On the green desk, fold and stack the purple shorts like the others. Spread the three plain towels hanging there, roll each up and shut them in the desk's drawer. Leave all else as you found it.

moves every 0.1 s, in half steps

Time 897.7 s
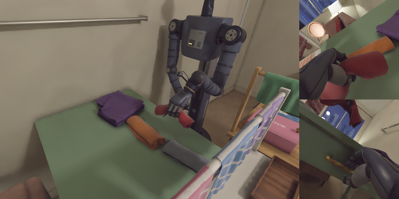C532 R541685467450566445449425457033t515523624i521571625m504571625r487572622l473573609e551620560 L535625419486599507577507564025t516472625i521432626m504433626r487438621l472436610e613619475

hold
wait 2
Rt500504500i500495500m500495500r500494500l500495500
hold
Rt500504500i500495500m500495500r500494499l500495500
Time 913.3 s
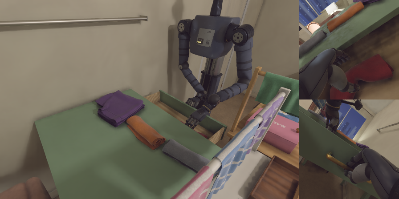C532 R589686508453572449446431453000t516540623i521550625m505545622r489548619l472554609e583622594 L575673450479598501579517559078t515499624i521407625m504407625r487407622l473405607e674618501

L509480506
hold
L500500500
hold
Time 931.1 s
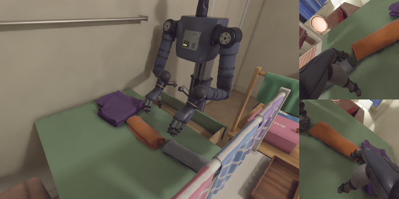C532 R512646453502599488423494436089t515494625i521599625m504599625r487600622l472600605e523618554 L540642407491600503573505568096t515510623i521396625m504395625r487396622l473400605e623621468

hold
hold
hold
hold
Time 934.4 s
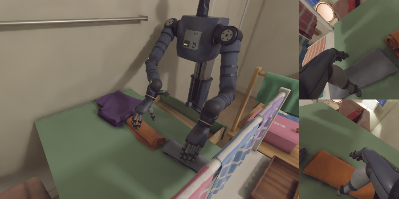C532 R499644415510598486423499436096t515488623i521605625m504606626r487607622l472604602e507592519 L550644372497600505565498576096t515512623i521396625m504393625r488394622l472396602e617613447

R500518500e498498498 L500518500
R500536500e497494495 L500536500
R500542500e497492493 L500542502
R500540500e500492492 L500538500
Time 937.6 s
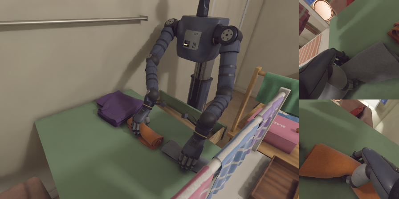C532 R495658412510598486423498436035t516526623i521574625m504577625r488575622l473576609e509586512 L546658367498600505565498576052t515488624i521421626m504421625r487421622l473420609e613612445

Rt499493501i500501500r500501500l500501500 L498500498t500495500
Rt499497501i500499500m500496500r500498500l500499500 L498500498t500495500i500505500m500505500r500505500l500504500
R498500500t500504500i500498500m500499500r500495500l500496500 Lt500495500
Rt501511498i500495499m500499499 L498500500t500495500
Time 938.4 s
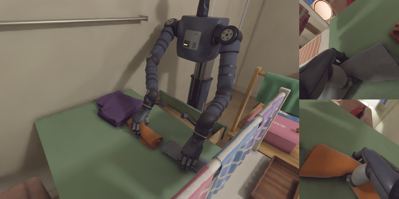C532 R495658412510598486423498436025t516531623i521569625m505573624r488570622l473572609e509585512 L546658367498600505565498576031t516476624i521431625m504429625r487432622l473431609e612612445

R500500498t500508498m500497500l500497500 L500500498i500507499m500505500r500503499l500503500
Ri500495499m500497500r500497500 Lt500492498i500505499r500503500l500503500
Rt500507498i500495499l500498500 L498500498t500493499i500505500m500504500r500504500l500504500
Rt500507498m500498500r500498500 Lr500504500
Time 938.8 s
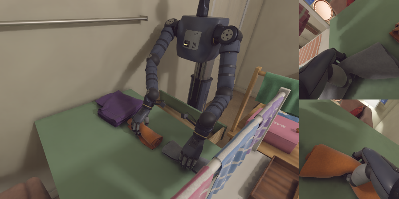C532 R495658412510598486423498436021t517533623i521568624m505570624r488568622l473569609e509585512 L546658367498600505565498576019t516469622i521436624m504434625r487436622l473434609e612612444

Ri500495499r500498500l500499500 Lt500496500r500504500l500503500
Rm500498500l500499500 Lt499498500m500502500r500504500l500504500
Rr500498500 Lt499499500
Rt499506499i500496500l500499500 Lt499499500i500502500r500503500l500503500
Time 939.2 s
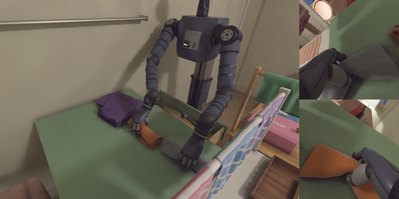C532 R495657412510598486423498436020t517533623i521567624m505569624r488567622l472568609e509585512 L546658366498600505565498576018t516470624i521437625m504436625r487440622l473438609e612612444

Rt499505499 Lt499500500
R500500500t500508498i500494499m500498500r500498499l500498500 L500500500i500501500r500501500l499500500
R500498500t500510498i500493499m500497500r500497499 L500498500t499500500i500499500m500499500r500496500l500496500
R500496500t500510497 L500496500t499501500i500497500m500497500r500493500l500492500
R498496500m500497499r500497500l500498500 L500494500i500497500r500493500
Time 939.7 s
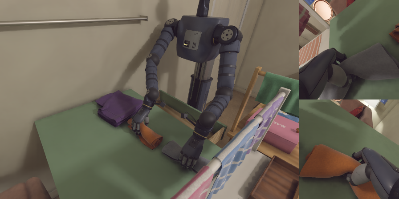C532 R495657412510599486423499436019t517533623i521566625m504568625r487566622l472566609e509585512 L546657367498600505565497576022t515473624i521436625m504435625r487437622l473435609e612612444

R498496500t500509497r500497500l500498500 Li500497500
Rt499507498r500497500
Ri500495499m500498500
Rt499506499 Lt500499501i500501500m500500501
Rt499505499i500496499 Lt500498500r500504499l500504500
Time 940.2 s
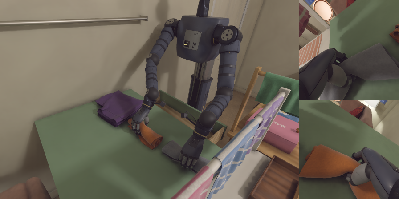C532 R495657412510598486423499436019t517533624i521566625m504567625r487564622l473565609e508585512 L546657367498600505565497576025t515473625i521433625m504433625r487433622l473432609e612612444

Rt499504499m500499500l500499500 Lt501492498i500504499m500501499r500505499l500505500
Rt499503499i500497499r500498499 Lt501488497i500506499m500503499r500506500l500505500
Rt499502500i500498500 Lt500493498i500504499
Rt499501500 L500498502t500497500i500502500m500501500
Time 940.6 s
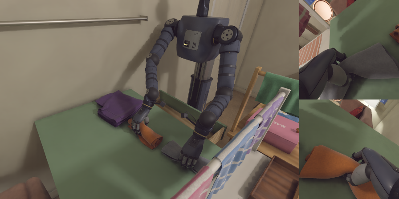C532 R495657412510598486423499436021t516531624i521566626m504567625r487563622l473564609e508585512 L546657366498600505565498576017t516468623i521436625m504435625r487439622l472437609e612612444

Ri500498500 Lt499500500i500501500
Rr500498500l500499500 Ll500501500
Rt499502499 L500500500i500501500r500502500
Lt500499500l500501500
R500496502e494492501 L500494500t500500501
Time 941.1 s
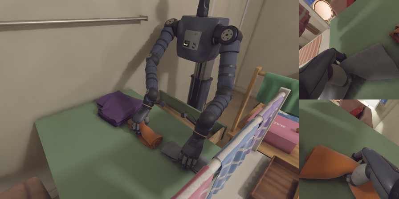C532 R495656412510598486423499436022t516529624i521566626m504567625r487562622l473563609e508584512 L546656367498600505565497576020t515470624i521436625m504435625r487440622l472438609e612612444

R500484502t499502500e494480501 L500484500i501500500e500486500
R500470500i500499499e498468500 L500470500t500499500l500501500e500470500
R502458500e498462502 L502458500i500501500m500501501e500462500
R502448500i500499500e493460505 L502448500r501501499l500501500e500460500
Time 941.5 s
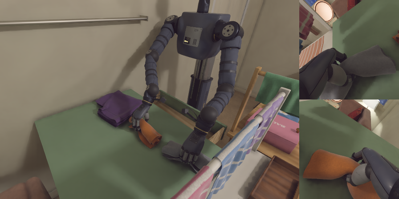C532 R495649412510598486423498436022t516529625i521566625m504567625r487562622l473563609e507579512 L546649366498600505565498576020t515471625i521436625m504436625r487440622l472439609e612606444

R500452502e495460503 L500452502e500460500
R500460502e500460502 L500458502r500501500l500501500e500460500
R500464502e502462500 L500462500t500498500r500501500e500460500
R500460500e500460500 L500460500e500460500
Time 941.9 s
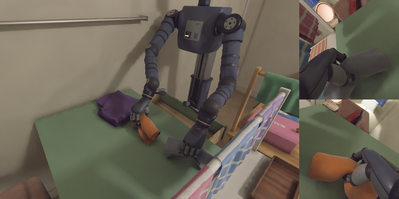C532 R495640412510598486423499436022t516529625i521566626m504567625r487562622l473563609e507570513 L546639367498600505565497576020t515471625i521436625m504436626r487441622l472439609e612598444

R502460500e500460500 L500460500e500460500
R502460500e500460500 L500460500i500502500m500501500r500502500l500501500e500460500
R500460500e500460500 L500460500e500460500
R500460500e500460500 L500462502e500460500
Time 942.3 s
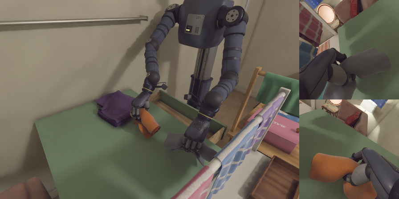C532 R495631412510598486423498436022t516529625i521566626m504567625r487562622l473563609e507561513 L546630366498600505565498576019t515471625i521437626m504437626r487442622l472440609e612589444

R500466500e504462499 L500466502t500497499m500501499l500501500e500460502
R500478500e509468498 L502476500e500466502
Re504484499 Le500482502
hold
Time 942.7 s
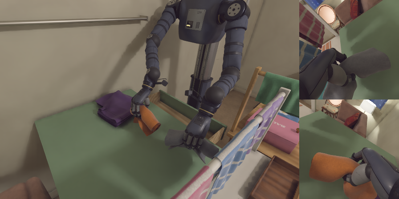C532 R495627412510598486423499436022t516529625i521566626m504567625r487562622l473563609e508554512 L546627367498600505565497576018t516470624i521437626m504437625r487442622l472441609e612582444

R500498500
hold
hold
R500498502 L500498502
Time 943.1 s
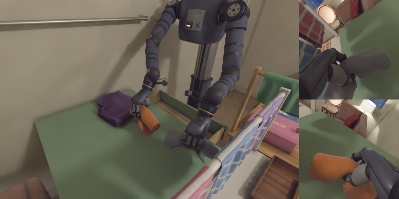C532 R495627412510598486423499436022t516529625i521566626m504567625r487562622l473563609e508555512 L546627367498600505565497576018t516470624i521437626m504437625r487442622l472441609e612582444

hold
L501498504
L509498525
L519500550500502502500
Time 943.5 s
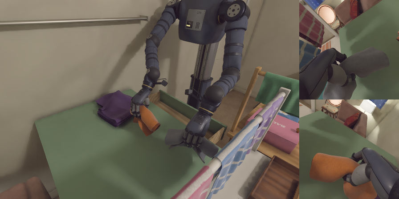C532 R495627412510598486423499436022t516529625i521566626m504567625r487562622l473563609e508555512 L547627370498600505565498576018t516470624i521437626m504437625r487442622l472441609e613583446

L525502563500504502500
L524500565
L524502567500502502500
L525504569500504502500
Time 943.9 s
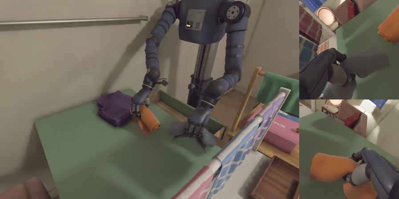C532 R495627412510598486423499436022t516529625i521566626m504567625r487562622l473563609e508555512 L553627385496600504567500575018t516470624i521437626m504437625r487442622l472441609e623588457

L525504571
L526504574500504500500
L527504578500506500500
L526506584502506500500
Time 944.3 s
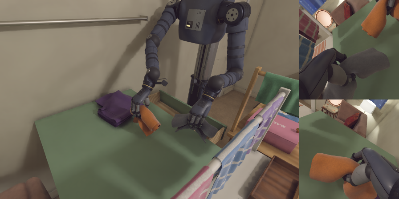C532 R495627412510598486423499436022t516529625i521566626m504567625r487562622l473563609e508555512 L558628402496600504569500572018t516470624i521437626m504437625r487442622l472441609e633590471

L527508590502506498500e555494558
L528508593500506498500e566484552
L528510593502506500500e560482559
L529512591502506500500e560480553
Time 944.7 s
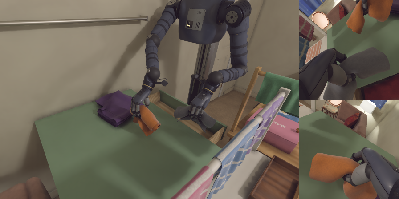C532 R495627412510598486423499436022t516529625i521566626m504567625r487562622l473563609e508554512 L565630422496600505572499569018t516470624i521437626m504437625r487442622l472441609e645588484

L529514587502506498500e563474539
L532516577502506498500e554472541
L531520569e542472551
L532524565500502498500e536472549
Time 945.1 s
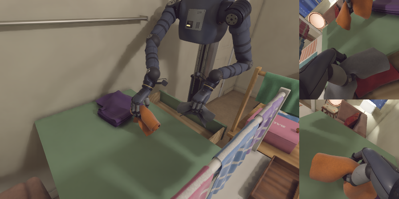C532 R495627412510598486423499436022t516529625i521566626m504567625r487562622l473563609e508554512 L572634439497600505574498567018t516470624i521437626m504437625r487442622l472441609e657582495

L533528563500504498500e544468531
L534532559e544468524
L533538553502502498500e530472529
L528542547502502498500
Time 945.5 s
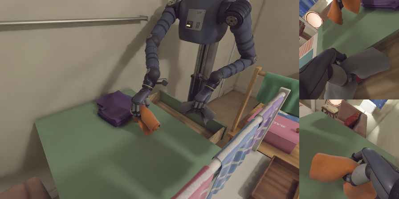C532 R495627412510598486423498436022t516529625i521566626m504567625r487562622l473563609e508555512 L579642452499600506576497565018t516470624i521437626m504437625r487442622l472441609e666575502

L522542538
L518544529500502500500e512490503
L512546517500502498500e512496482
L510548510502502498500
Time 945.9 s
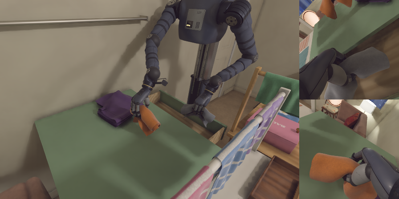C532 R495627412510598486423498436022t516529625i521566626m504567625r487562622l473563609e508554512 L583652457499600507576496564018t516470624i521437626m504437625r487442622l472441609e668573504

L506550508502500498500
L505554507
L505558507500500498500
L505560505502500498500
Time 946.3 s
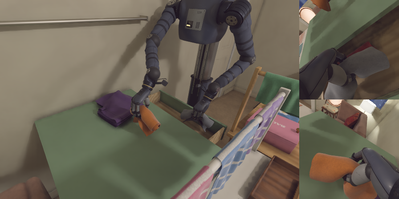C532 R495627412510598486423499436022t516529625i521566626m504567625r487562622l473563609e508554512 L584665459501600508576494564018t516470624i521437626m504437625r487442622l472441609e665575503

L502562502502500498500
L502560500
L502536500
L500510502
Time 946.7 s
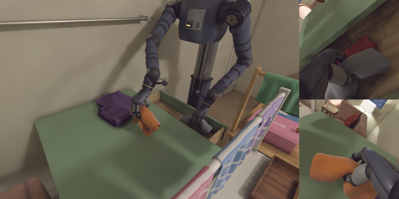C532 R495627412510598486423499436022t516529625i521566626m504567625r487562622l473563609e508554512 L584675459501600509576493564018t516470624i521437626m504437625r487442622l472441609e660579501

hold
hold
hold
hold
hold
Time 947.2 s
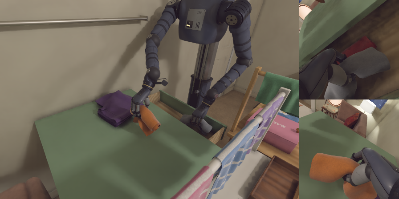C532 R495627412510598486423499436022t516529625i521566626m504567625r487562622l473563609e508554512 L584675459501600509576493564018t516470624i521437626m504437625r487442622l472441609e660579501

hold
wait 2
L500502498500510500500
L499504496500518500500
L499508494500520500500
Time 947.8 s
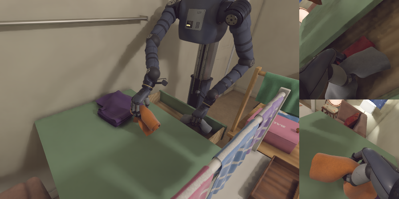C532 R495627412510598486423498436022t516529625i521566626m504567625r487562622l473563609e508554512 L584676459502600509580493559018t516470624i521437626m504437625r487442622l472441609e662579496

L501510496500518500500
L504514501500512498500
L505520503503506497500
L509524506
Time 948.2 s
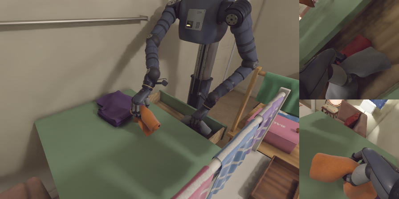C532 R495627412510598486423499436022t516529625i521566626m504567625r487562622l473563609e508554512 L585679459504600509586492551018t516470624i521437626m504437625r487442622l472441609e662579489

L512528509500502498500
L510528509500502498500
L509526506502500498500
L509524506
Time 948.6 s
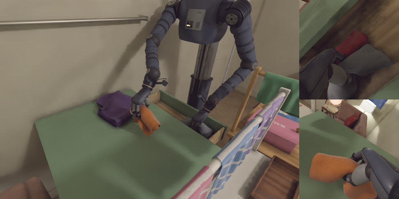C532 R495627412510598486423498436022t516529625i521566626m504567625r487562622l473563609e508554512 L587685460506599510586490550018t516470624i521437626m504437625r487442622l472441609e660581488

L507520506
L505516505500498498500
L503514505
hold
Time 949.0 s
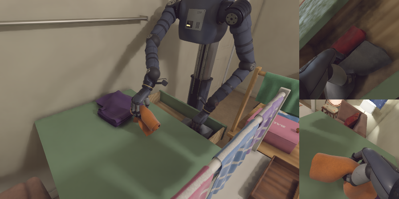C532 R495627412510598486423499436022t516529625i521566626m504567625r487562622l473563609e508554512 L589689461506599511585489551018t516470624i521437626m504437625r487442622l472441609e658582488

hold
hold
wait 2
L502502500
hold
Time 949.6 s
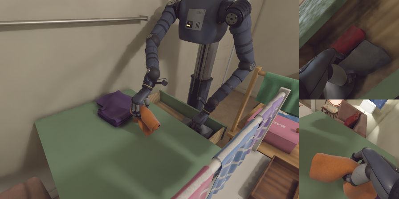C532 R495627412510598486423499436022t516529625i521566626m504567625r487562622l473563609e508554512 L589690462506599511585489551018t516470624i521437626m504437625r487442622l472441609e658582488

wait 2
Lt499499500l500499500
L500500500500498502500t499501500i500499500m500498501r500496500l500495500
Lt499506500i500493500m500493501r500492499l499489500
Lt499503500i500496500m500496501r500491499l500492500
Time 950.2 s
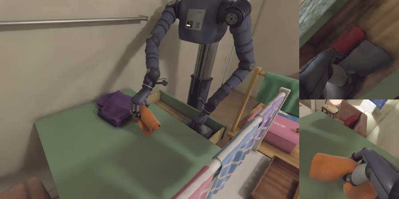C532 R495627412510598486423499436022t516529625i521566626m504567625r487562622l473563609e508554512 L589690462505599510585490552025t515473625i521433626m504434625r487437622l472433610e658582489

Lt499509500i500490500m500491500r500488500l500488500
Lt500503500i500497500m500496500r500495500l501496500
L500500500498500500500t500507500i500493500m500490500r500492500l500492500
Lt500502500i500498500m500494500r500497500l500498500
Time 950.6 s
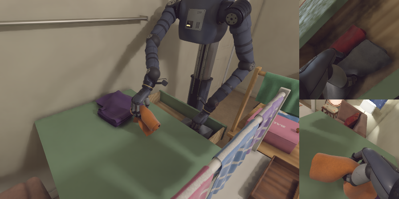C532 R495627412510598486423499436022t516529625i521566626m504567625r487562622l473563609e508554512 L589690462505599510585490552038t515479625i521427626m504426625r487427621l472424610e658582489

Lt500506500i500493499m500489499r500493500l500494499
Lt500503500i500496499m500494499r500497500l500498499
Lt500506500i500493500m500491500r500494500l500494500
Li500496500m500494500
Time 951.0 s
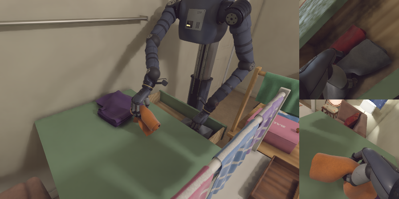C532 R495627412510598486423499436022t516529625i521566626m504567625r487562622l473563609e508554512 L589690461505599510585490552051t515485625i521420625m504417625r487421622l472419609e658582490

L498500500500498502500t500506500i500495500m500492500r500495500l500494500
Lm500497500r500496500l500496500
L500498500t500505500i500496501m500500501r500495500l500496500
Lt500505500i500496501m500501501r500495500l500496500
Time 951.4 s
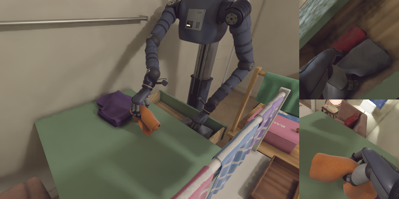C532 R495627412510598486423499436022t516529625i521566626m504567625r487562622l473563609e508554512 L589690461505599509585491553062t514490625i521415626m504413625r487415622l472413609e658582490

Li500497500r500496500
Lt501505500i500496500m500497500r500496500l500497499
Lr500497500l500497499
Lt500504500i500496500m500496500r500496500l500496499
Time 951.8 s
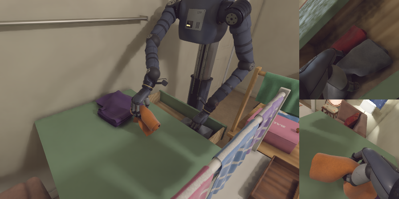C532 R495627412510598486423499436022t516529625i521566626m504567625r487562622l473563609e508554512 L589690461505599510585491553070t515496625i521410626m504410625r487410622l472409609e658582490

L500498500t500503500i500497500m500497500r500497500
L500496500l500497499
L500490500500498502500r500499500
L500478500500496502500t500501500
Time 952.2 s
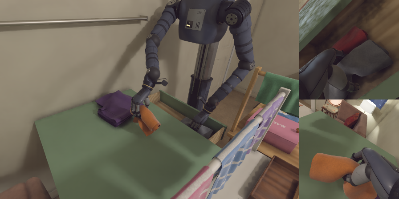C532 R495627412510598486423499436022t516529625i521566626m504567625r487562622l473563609e508554512 L589688461504599509584492554075t515498625i521408626m504408625r487408622l472406608e659582491

L500464500500494502500
L500454498
L498450498498496502500
L499450496498494502500
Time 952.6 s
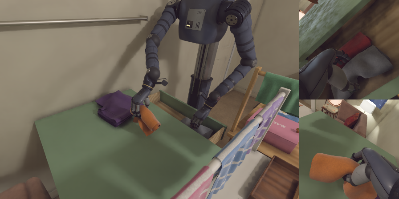C532 R495627412510598486423499436022t516529625i521566626m504567625r487562622l473563609e508554512 L588678461502600509582493557076t515499625i521408626m504408625r487408622l472406607e663578495

L501454496500494502500
L501458494500494502500
L502460490498492502500
L503460488498492502500
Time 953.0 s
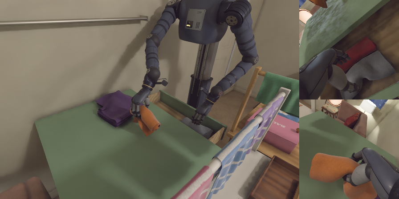C532 R495627412510598486423499436022t516529625i521566626m504567625r487562622l473563609e508554512 L589668459500600507579495561076t515499625i521408626m504408625r487408622l472406607e667575499

L503460486498494502500
L503462486498494502500
L504478493500496502500
hold
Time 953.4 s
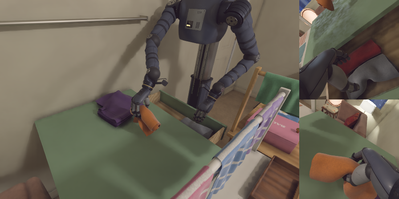C532 R495627412510598486423499436022t516529625i521566626m504567625r487562622l473563609e508554512 L589662456499600507577497564076t515499625i521408626m504408625r487408622l472406607e669572501

L500500500
hold
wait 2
Re503508503
Re511516507
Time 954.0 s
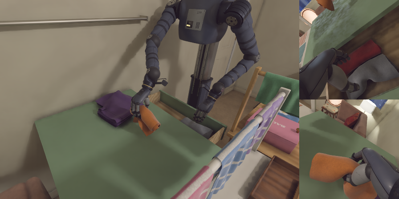C532 R495627412510598486423499436022t516529625i521566626m504567625r487562622l473563609e508555512 L589662456499600507577497564076t515499625i521408626m504408625r487408622l472406607e669572501

Re515520506
Re517520506
Re519520504
Re521518505
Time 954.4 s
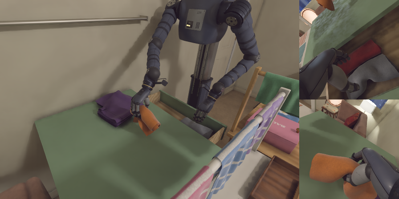C532 R495627412510598486423499436022t516529625i521566626m504567625r487562622l473563609e512559513 L589662456499600507577497564076t515499625i521408626m504408625r487408622l472406607e669572501

hold
Re510508502
hold
hold
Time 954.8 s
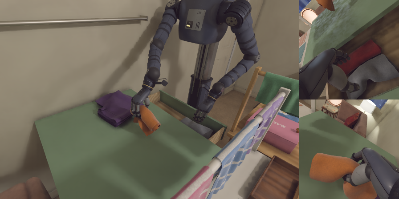C532 R495627412510598486423499436022t516529625i521566626m504567625r487562622l473563609e514562514 L589662456499600507577497564076t515499625i521408626m504408625r487408622l472406607e669572501

hold
hold
hold
R511498523502500502500e477514528
